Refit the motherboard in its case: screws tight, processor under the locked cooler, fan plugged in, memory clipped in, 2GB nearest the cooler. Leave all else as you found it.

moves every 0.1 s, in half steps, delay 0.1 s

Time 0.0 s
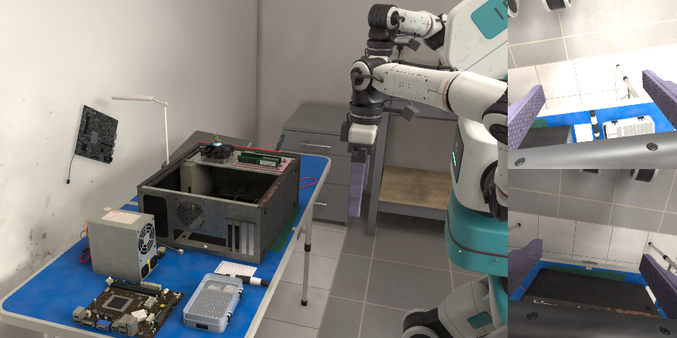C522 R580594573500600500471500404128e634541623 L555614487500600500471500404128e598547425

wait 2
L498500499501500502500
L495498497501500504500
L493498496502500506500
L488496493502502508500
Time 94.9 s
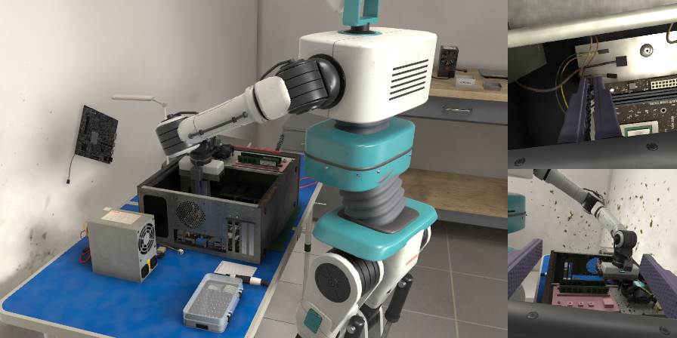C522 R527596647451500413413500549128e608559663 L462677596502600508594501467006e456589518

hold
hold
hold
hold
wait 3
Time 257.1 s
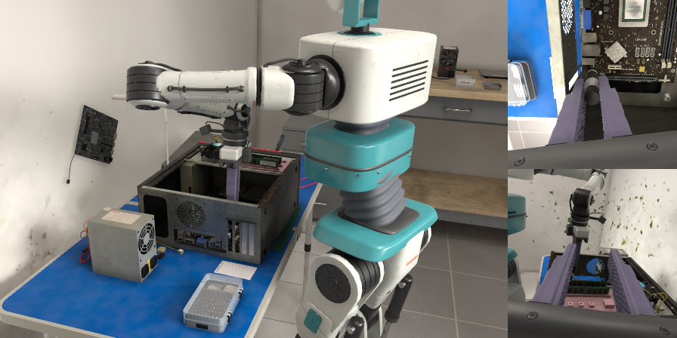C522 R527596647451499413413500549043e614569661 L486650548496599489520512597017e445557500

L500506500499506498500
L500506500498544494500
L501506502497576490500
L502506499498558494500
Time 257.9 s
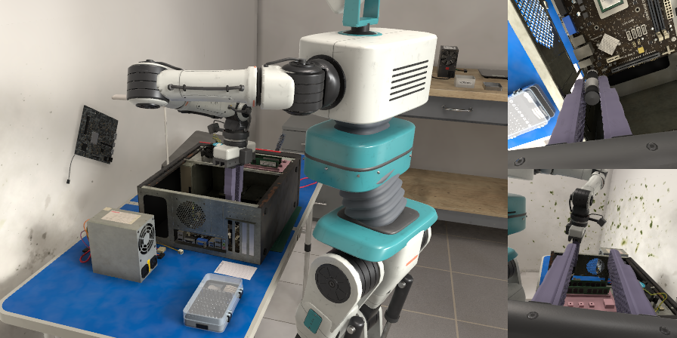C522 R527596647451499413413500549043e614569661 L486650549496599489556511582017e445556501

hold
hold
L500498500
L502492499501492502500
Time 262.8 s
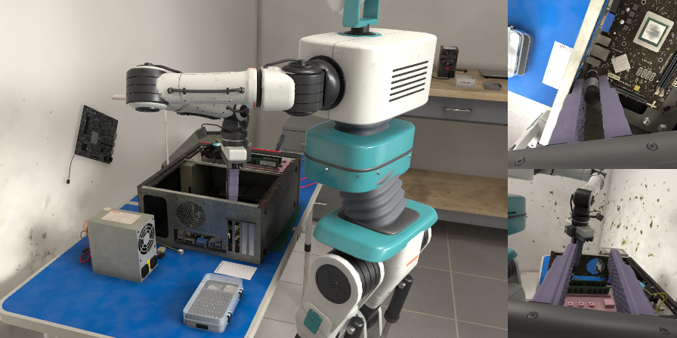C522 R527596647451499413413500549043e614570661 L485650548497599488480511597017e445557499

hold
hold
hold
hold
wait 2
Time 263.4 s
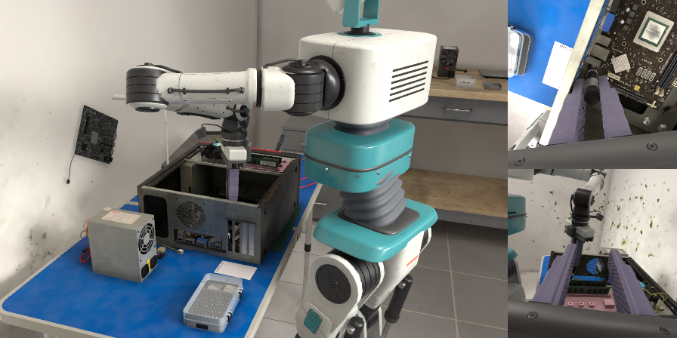C522 R527596647451499413413500549043e614570661 L485650548497599488480511597017e445557499

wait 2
L502502501
L504502501
L504504501
L504504501
L504502501
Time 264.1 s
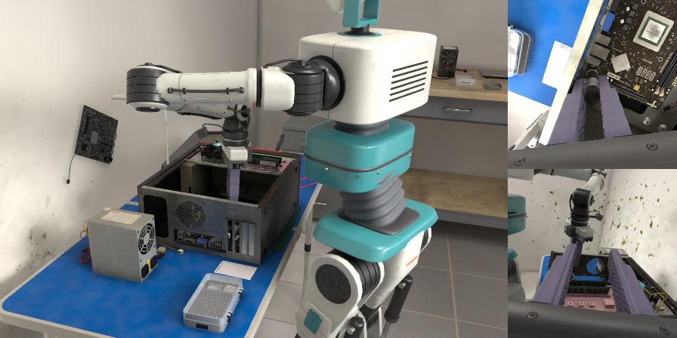C522 R527596647451499413413500549043e614570661 L486650548496599488480511597017e445557499

L505502503
L505504503
L504502501502500499500
L504502499
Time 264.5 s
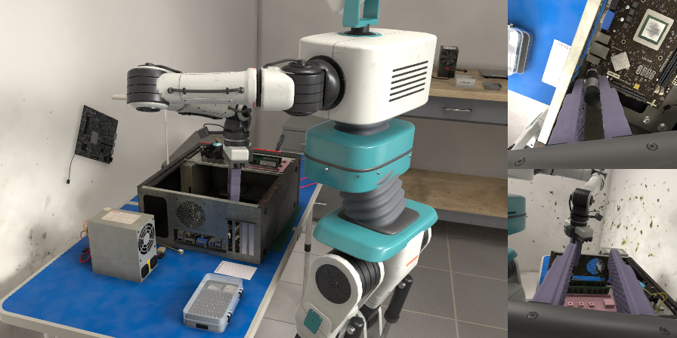C522 R527596647451499413413500549043e614570661 L486650548496599488480511597017e445558500

hold
hold
hold
hold
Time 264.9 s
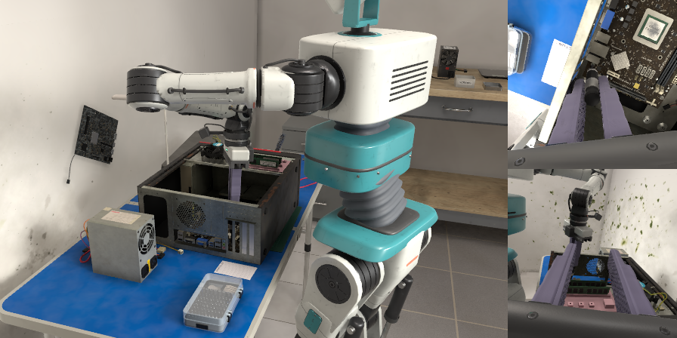C522 R527596647451499413413500549043e614570661 L486650548496599489480510597017e445558500

hold
hold
hold
hold
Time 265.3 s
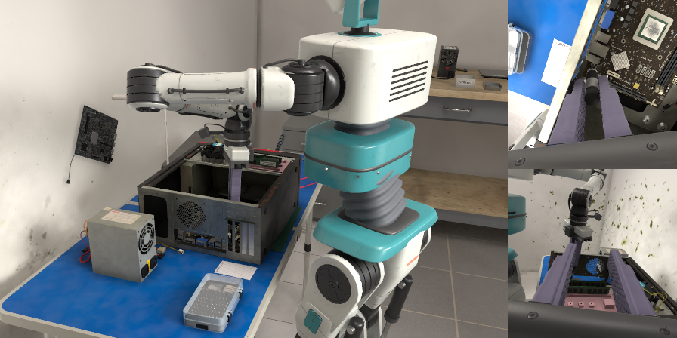C522 R527596647451499413413500549043e614570661 L487650548496599489480510597017e445558500

hold
hold
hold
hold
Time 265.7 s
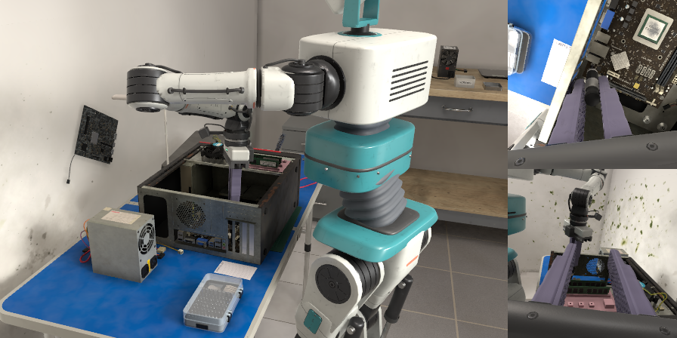C522 R527596647451499413413500549043e614570661 L487650548496599489480510597017e445558500

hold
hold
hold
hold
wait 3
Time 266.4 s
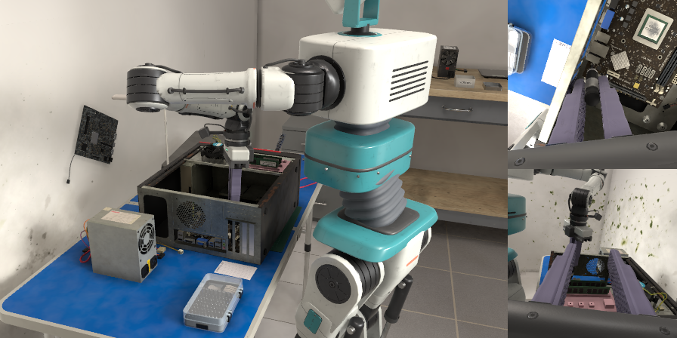C522 R527596647451499413413500549043e614570661 L487650548496599489480510597017e445558500

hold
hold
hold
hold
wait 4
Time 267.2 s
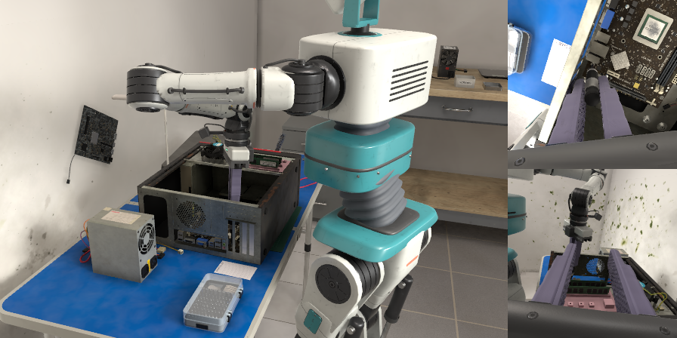C522 R527596647451499413413500549043e614570661 L487650548496599489480510597017e445558500

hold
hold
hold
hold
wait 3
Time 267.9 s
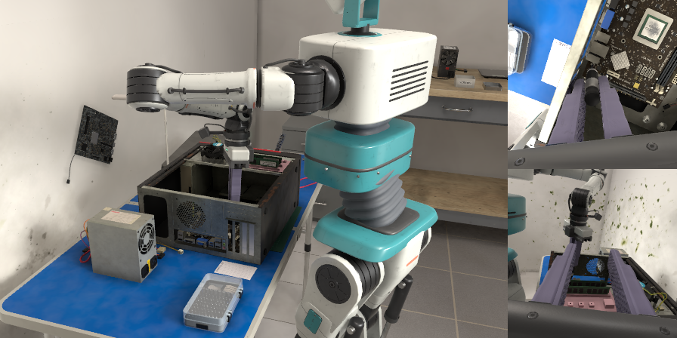C522 R527596647451499413413500549043e614570661 L487650548496599489480510597017e445558500

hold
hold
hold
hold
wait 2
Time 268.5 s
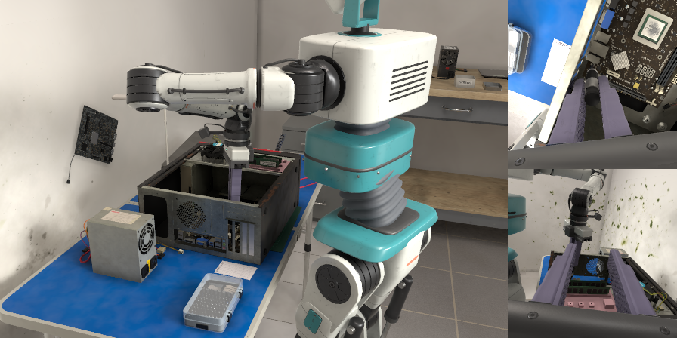C522 R527596647451499413413500549043e614570661 L487650548496599489480510597017e445558500

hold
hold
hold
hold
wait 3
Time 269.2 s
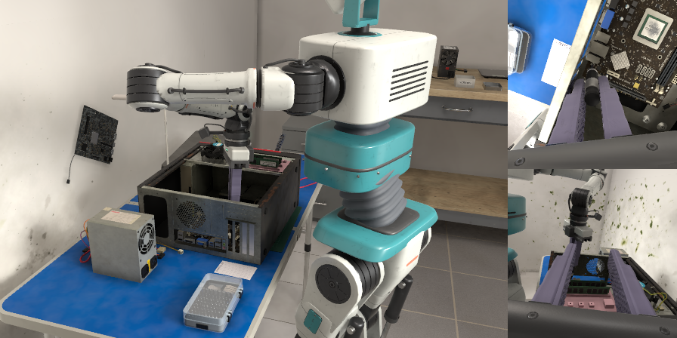C522 R527596647451499413413500549043e614570661 L487650548496599489480510597017e445558500

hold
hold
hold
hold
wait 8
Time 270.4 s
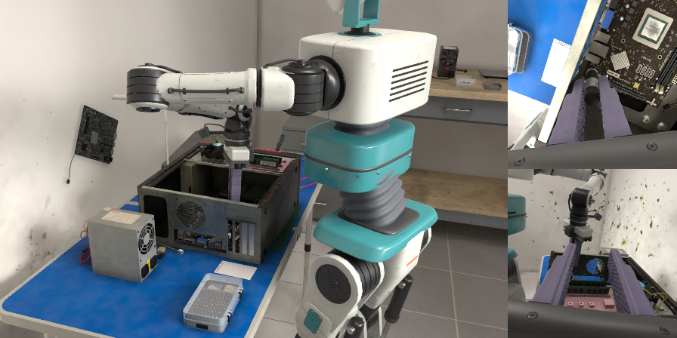C522 R527596647451499413413500549043e614570661 L487650548496599489480510597017e445558500

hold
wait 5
L502504499
hold
hold
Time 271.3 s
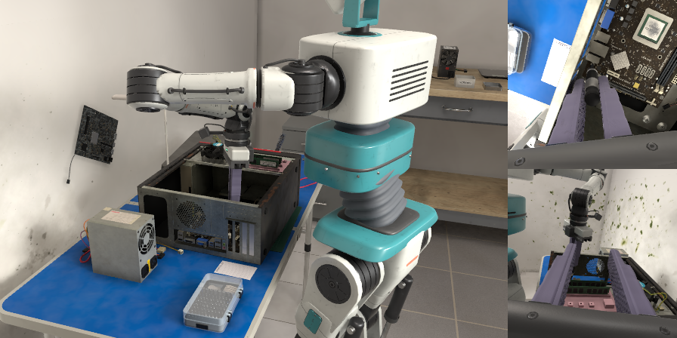C522 R527596647451499413413500549043e614570661 L487650548496599489480510597017e445558500

L502502501
L502500501
L500498500
L500494500
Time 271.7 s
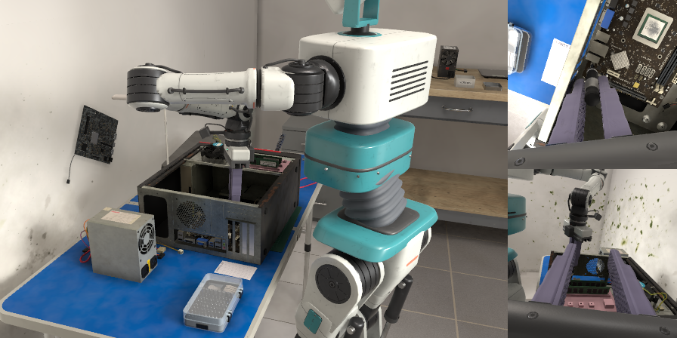C522 R527596647451499413413500549043e614570661 L487649548496599489480510597017e445558500

L501492502
hold
L500498500
hold
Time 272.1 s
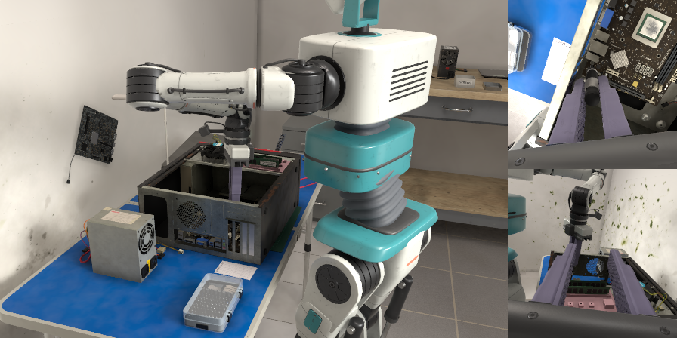C522 R527596647451499413413500549043e614570661 L487648548497599489480510597017e445557500

hold
L498502499
L496504499
L496504499
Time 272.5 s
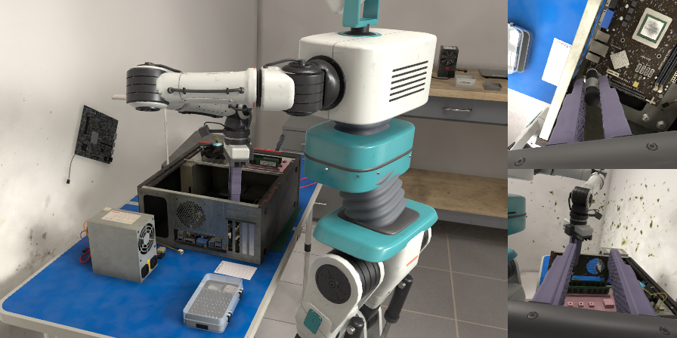C522 R527596647451499413413500549043e614570661 L487649548497599489480510597017e445557500

L498504501
L500506500
hold
L500502500
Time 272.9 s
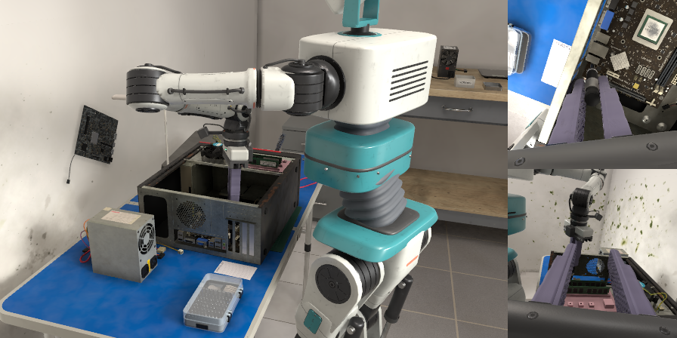C522 R527596647451499413413500549043e614570661 L486650548497599489480510597017e445558499

hold
hold
hold
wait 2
L500504500
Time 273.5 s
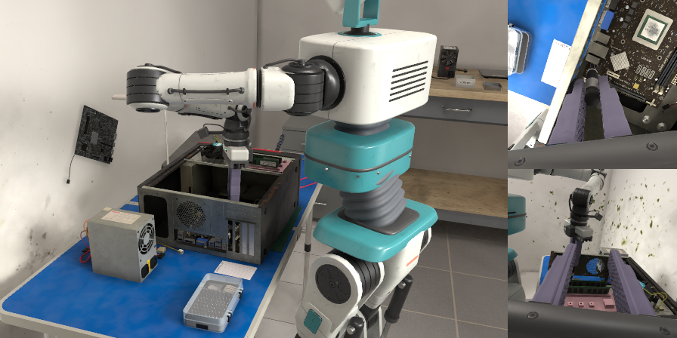C522 R527596647451499413413500549043e614570661 L486650548497599489480510597017e445558500

L499506498
L499506498
L499506498
hold
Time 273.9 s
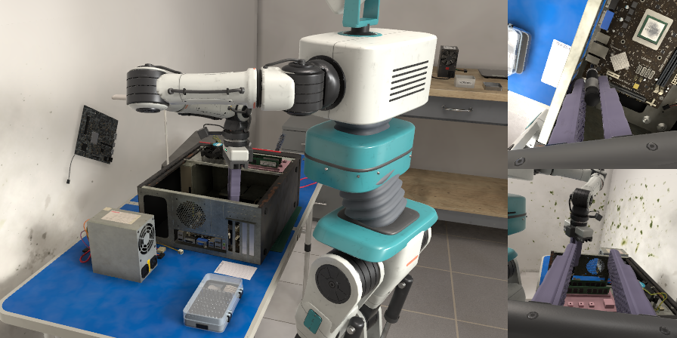C522 R527596647451499413413500549043e614570661 L486650548496599489480510597017e445558499

hold
hold
hold
hold
L500506500499522496500
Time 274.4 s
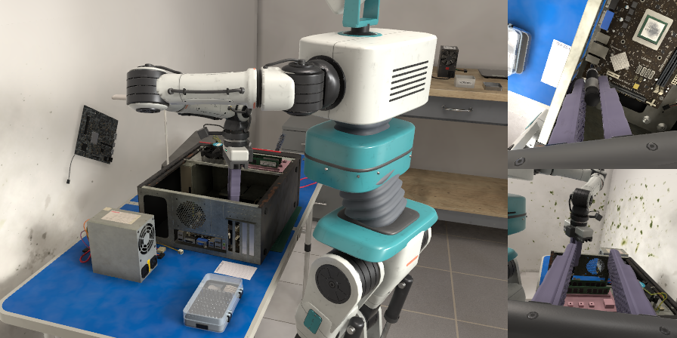C522 R527596647451499413413500549043e614570661 L486650548496599489480510597017e445558499

L500506500498546494500
L502506499498554494500
L500500500500500500500
hold
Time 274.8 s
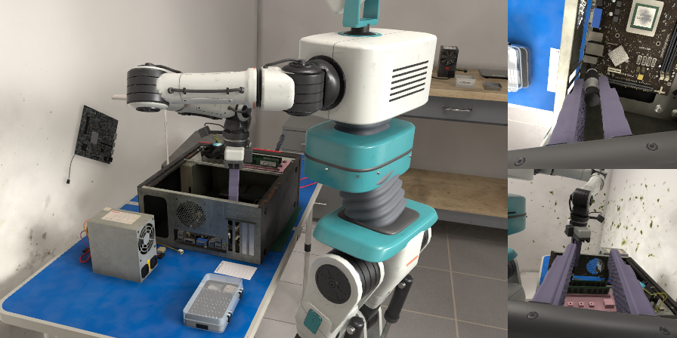C522 R527596647451499413413500549043e614570661 L486650548496599489506512599017e445558500

hold
hold
hold
hold
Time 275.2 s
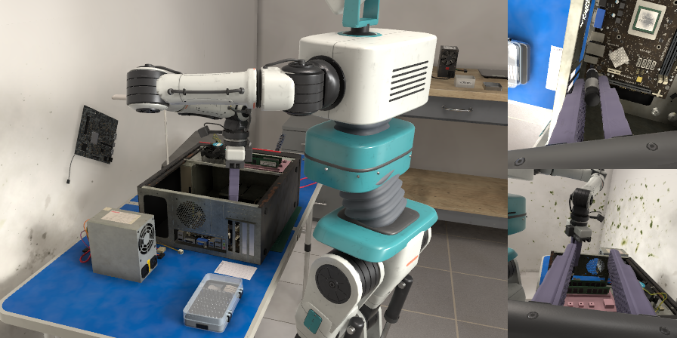C522 R527596647451499413413500549043e614570661 L486650548497599488496511599017e445558500

hold
hold
hold
hold
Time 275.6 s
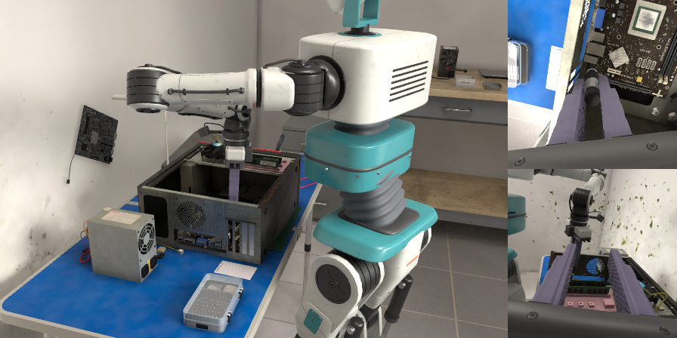C522 R527596647451499413413500549043e614570661 L486650548497599488496511599017e445558500

hold
L500506500
L500508500500504500500
L500508500499522498500
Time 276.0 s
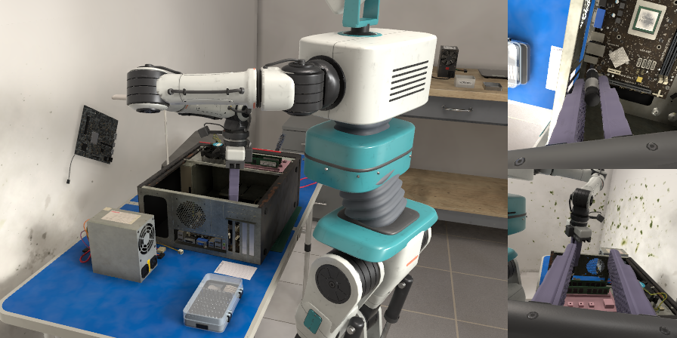C522 R527596647451499413413500549043e614570661 L486650548497599488496512599017e445558500

L498508501498540494500
L499506496500550494500e499490498
L499506498500548494500
L500508500499530496500
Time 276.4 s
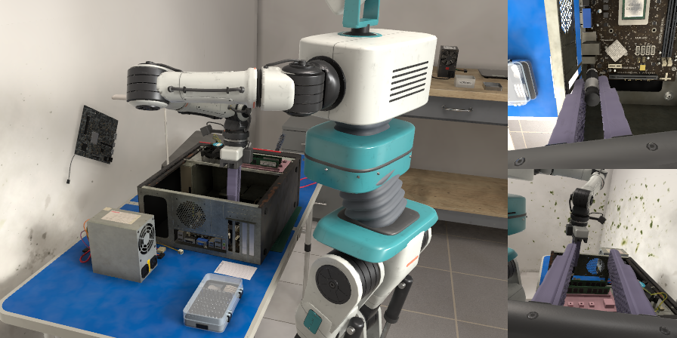C522 R527596647451499413413500549043e614570661 L486650548496599489525512596017e445557500

hold
hold
hold
hold
hold
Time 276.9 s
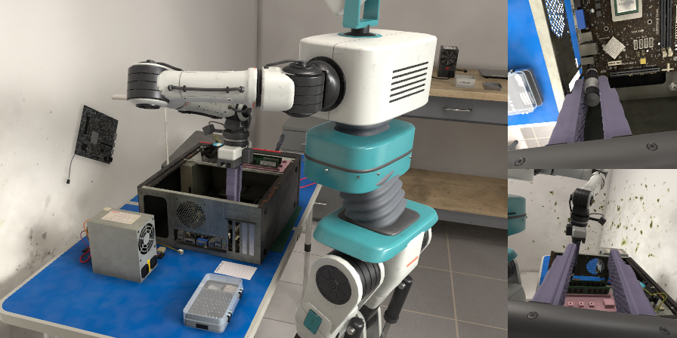C522 R527596647451499413413500549043e614570661 L486650548496599488533513593017e445556501

hold
hold
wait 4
L499508496502504499500
L497506497501524496500
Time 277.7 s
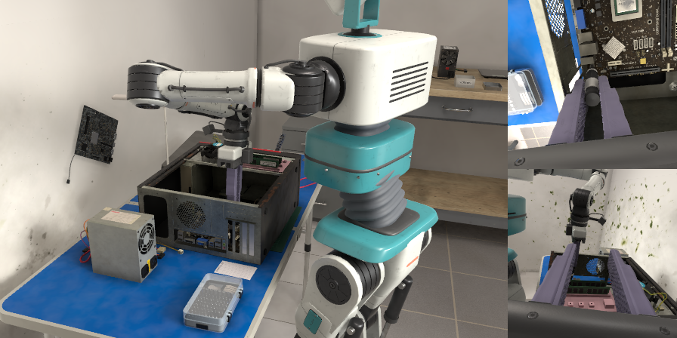C522 R527596647451499413413500549043e614570661 L486650548496599488534512593017e445556501

L500506500498544494500
L500506500498554494500
L500506500498554494500
L500500500501486502500
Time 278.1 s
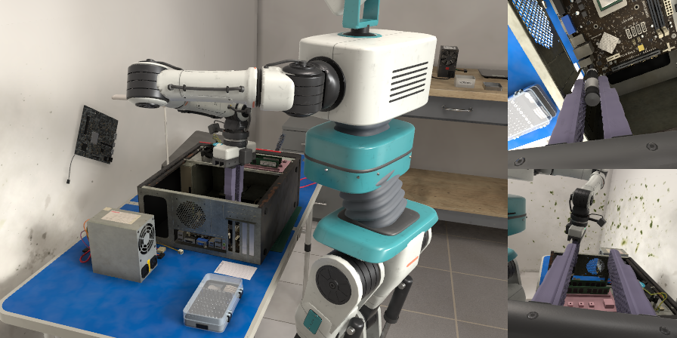C522 R527596647451499413413500549043e614570661 L486650548497599488561511578017e445556501

hold
hold
hold
hold
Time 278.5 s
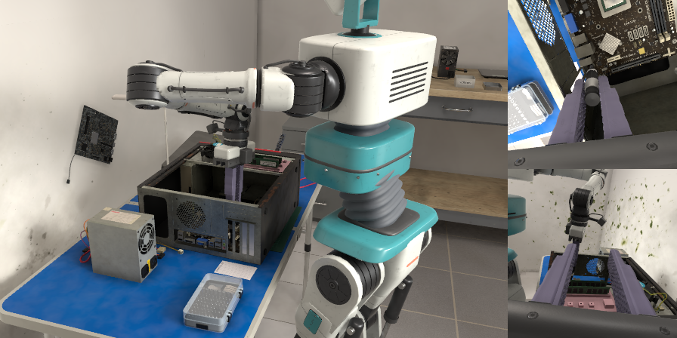C522 R527596647451499413413500549043e614570661 L486649548497599488552512585017e445556501

hold
hold
hold
hold
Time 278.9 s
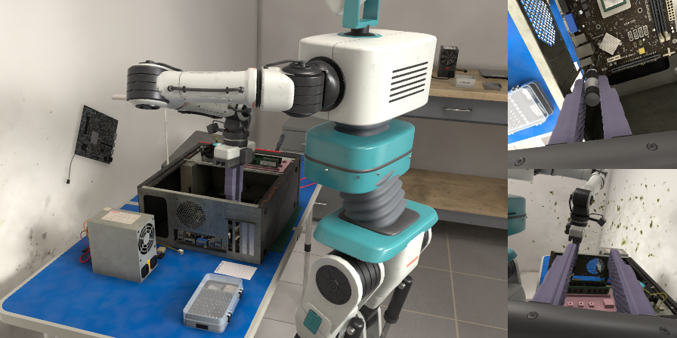C522 R527596647451499413413500549043e614570661 L486650548496599488552512585017e445556501

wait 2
L500502500
L502504499
hold
L501504498
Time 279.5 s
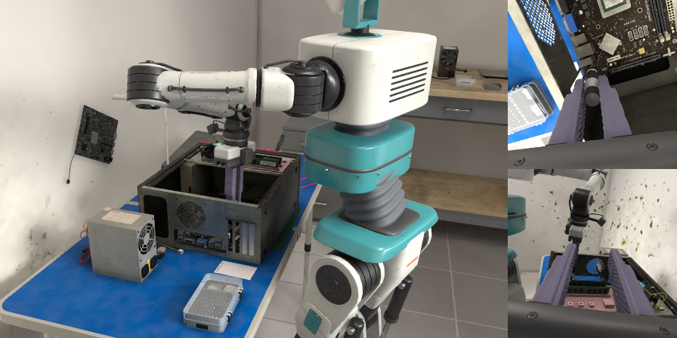C522 R527596647451499413413500549043e614570661 L486650548496599488552512584017e445556501

L503504497
hold
L503504497
hold
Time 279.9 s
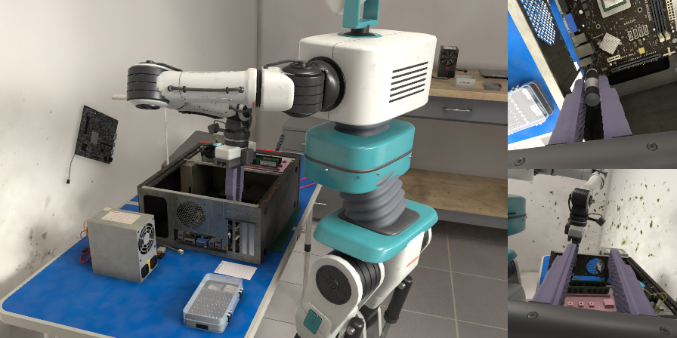C522 R527596647451499413413500549043e614570661 L487650548496599488552512584017e445557501

hold
hold
hold
L502496499
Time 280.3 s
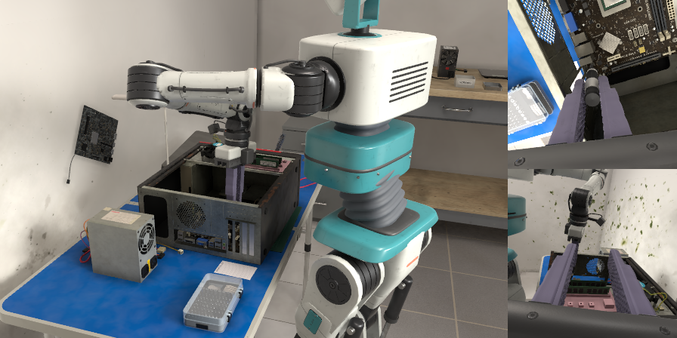C522 R527596647451499413413500549043e614570661 L487650548496599488552512584017e445557501

L503486503
L503464510503504497500
L501446518508508498500e501464489
L478448532511514497500
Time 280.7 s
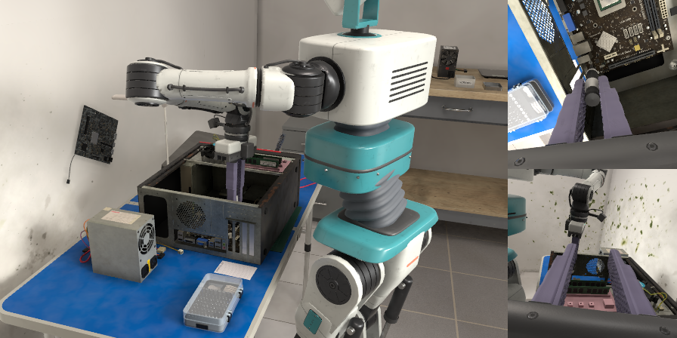C522 R527596647451499413413500549043e614570661 L487644549497599490554510584017e445555500

L446464543511520495500
L419480541511520495500
L400494535509520495500
L395500532506520498500
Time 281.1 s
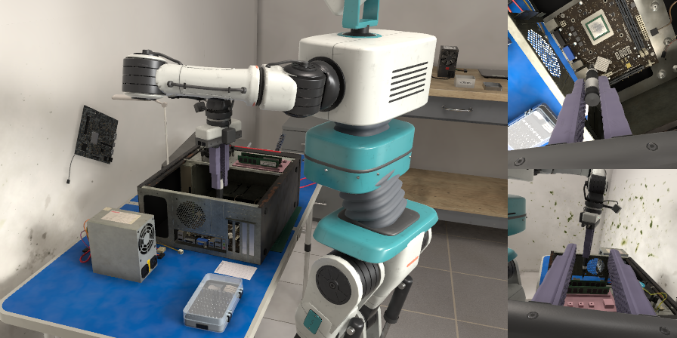C522 R527596647451499413413500549043e614570661 L474637558500600499565501576017e445550493

L400504530502520501500
L415512522501522502500
L434522510501522502500e500504506
L463530501501514502500
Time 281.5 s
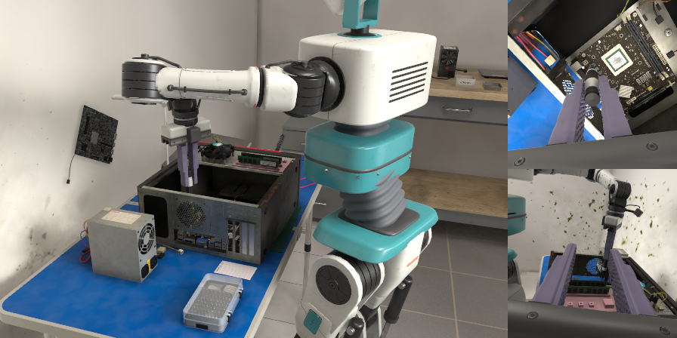C522 R527596647451499413413500549043e614570661 L454639563501600500577499564017e445552491

L487532498501506502500
L499522498
hold
hold
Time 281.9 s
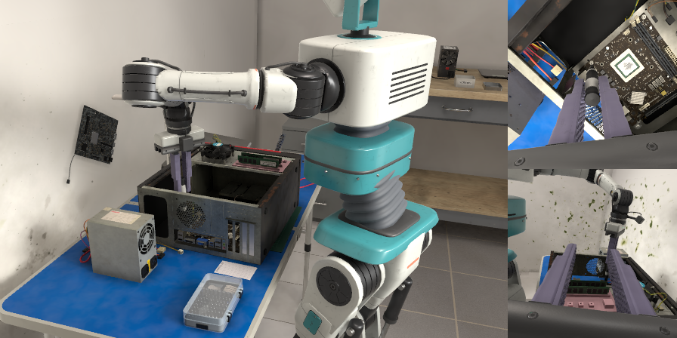C522 R527596647451499413413500549043e614570661 L451645563501600500579499561017e445554492

hold
L498502499
L498504499
L499506498
L499508498
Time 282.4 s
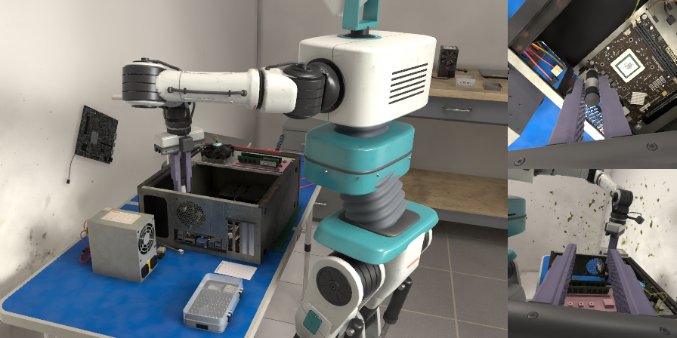C522 R527596647451499413413500549043e614570661 L450645563501600500579499561017e445554492

L500506500
hold
L501500502
hold
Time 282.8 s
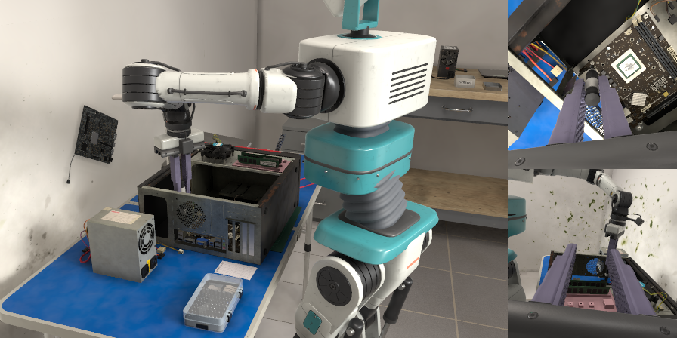C522 R527596647451499413413500549043e614571661 L450646563501600500579500561017e445554492

L500500500
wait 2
L500504500
L500510500
L500510500
L500506500
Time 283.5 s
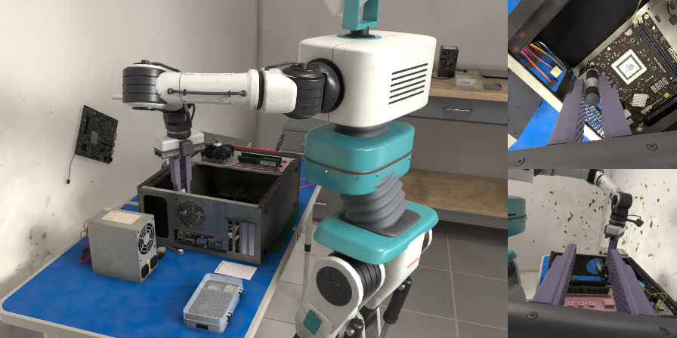C522 R527596647451499413413500549043e614571661 L450648563501600500579499561017e445555492

hold
hold
hold
hold
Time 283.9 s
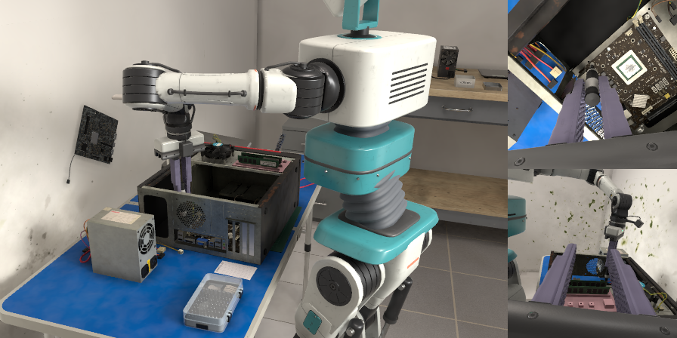C522 R527596647451499413413500549043e614570661 L450648563501600500579499561017e445555492

hold
hold
L500502500
hold
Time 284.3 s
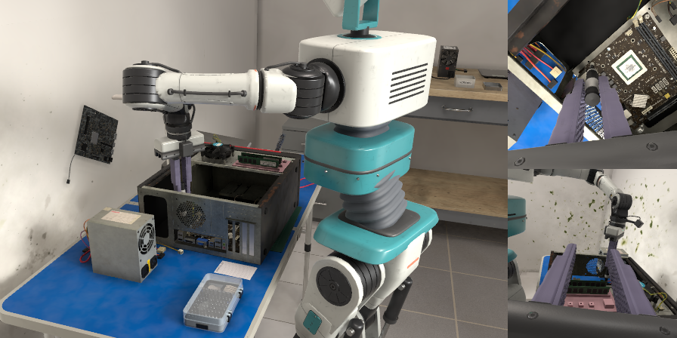C522 R527596647451499413413500549043e614571661 L450648563501600500579499561017e445555492

hold
hold
hold
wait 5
L502500499500508500500
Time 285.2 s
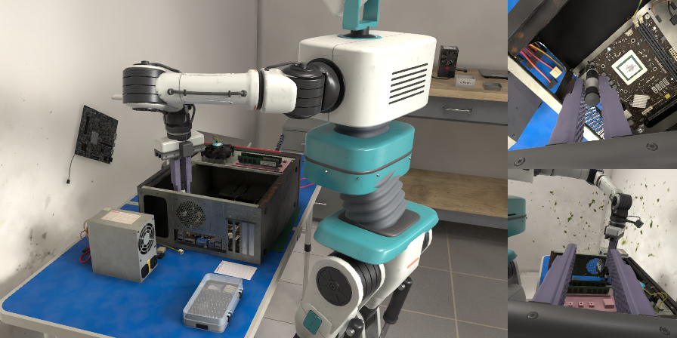C522 R527596647451499413413500549043e614571661 L450648563501600500579500561017e445555492

L502500499500544500500
L502502499500584500500
L500502500500602500500e499498504
L502502499500604500500
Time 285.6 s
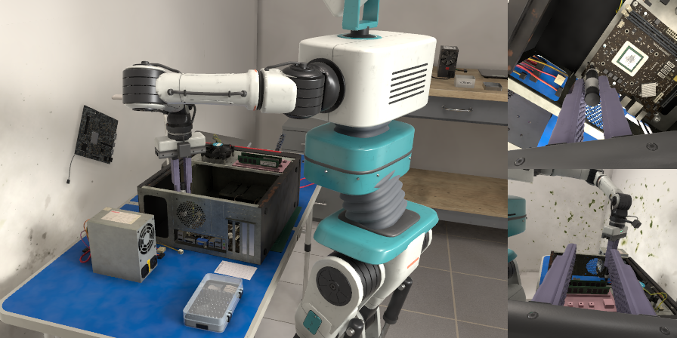C522 R527596647451499413413500549043e614571661 L450648563500600500595500531017e445556492

L502502499500606500500
L502500499500606500500
Re501500502 L500502500499606498500e501494502
L498502501499604498500
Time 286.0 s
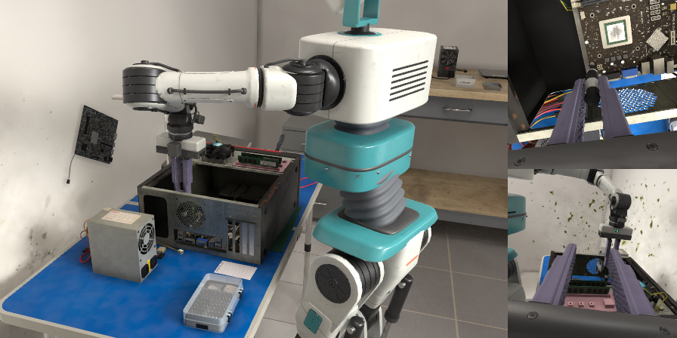C522 R527596647451499413413500549043e614570661 L451648563500600500589500454017e445555492

L500500500500604500500
L500502500500606500500
L500502500500606500500e500496500
L500502500500606500500
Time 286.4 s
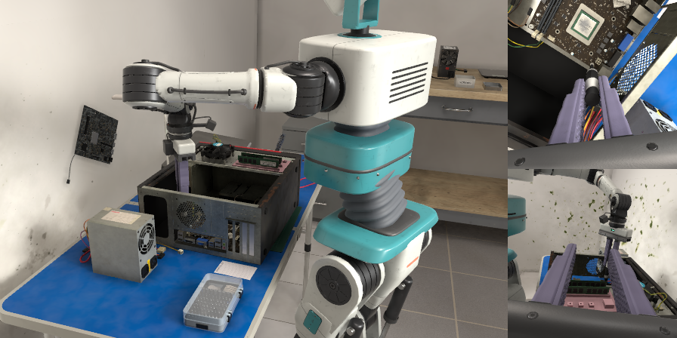C522 R527596647451499413413500549043e614569661 L451648563500600500528500404017e445555493

L500502500500606500500
L500502500500604500500
L499502498502604499500e501496502
L499502498502598499500
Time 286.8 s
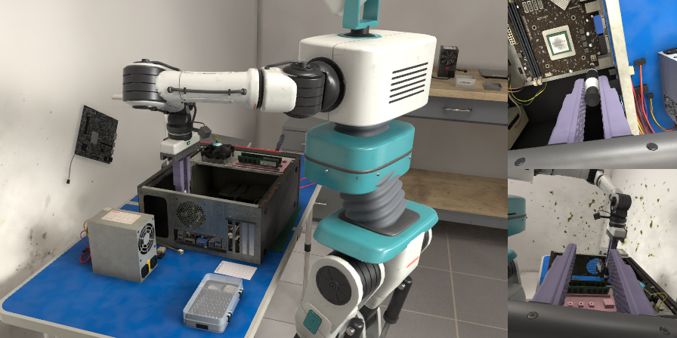C522 R527596647451499413413500549043e614570661 L451648563500600500451500413017e445554493

L500500500500562500500
hold
hold
L500502500
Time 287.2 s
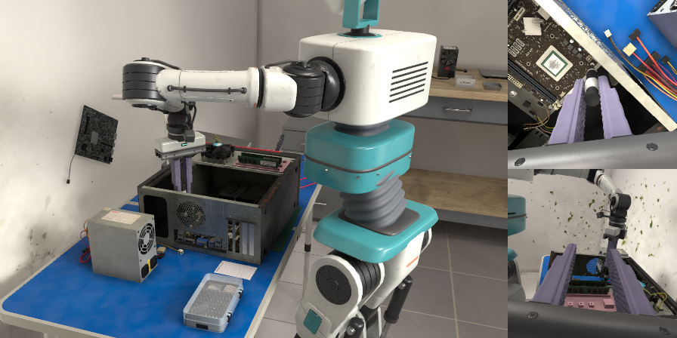C522 R527596647451499413413500549043e614569661 L451648563500600500416500445017e445554493

hold
hold
hold
hold
L500496500
